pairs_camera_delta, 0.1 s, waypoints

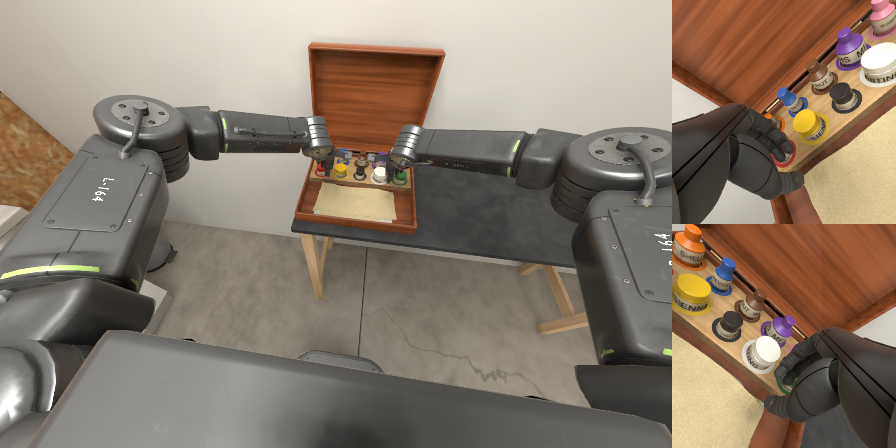R 161 -145 681, -1 57 82, 15 -81 57, 20, tips 13 23 105, 17 56 105, 4 56 105, -11 56 102, -23 57 92. L -22 -169 697, -1 57 82, -15 81 -57, 20, tips 13 -23 105, 18 -56 105, 4 -55 106, -11 -56 102, -24 -57 92. Base. Head 8 55. Camera 1424, 0 -57 -82

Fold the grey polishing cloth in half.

R: position x=-1 y=+0 z=+0 grip=-1 thumb thumb_x=+0 thumb_y=-1 thumb_z=+0 index index_x=+0 index_y=+0 index_z=+0 middle middle_x=+0 middle_y=+0 middle_z=+0 ring ring_x=+0 ring_y=+0 ring_z=+0 little little_x=+0 little_y=+0 little_z=+0 | L: position x=+0 y=+0 z=+0 grip=+1 thumb thumb_x=+0 thumb_y=+0 thumb_z=+0 index index_x=+0 index_y=+0 index_z=+0 middle middle_x=+0 middle_y=+0 middle_z=+0 ring ring_x=+0 ring_y=+0 ring_z=+0 little little_x=+0 little_y=+0 little_z=+0 | base forward=+0 left=-16 turn_left=+0.0 | head pan=-0.4 tilt=-0.5
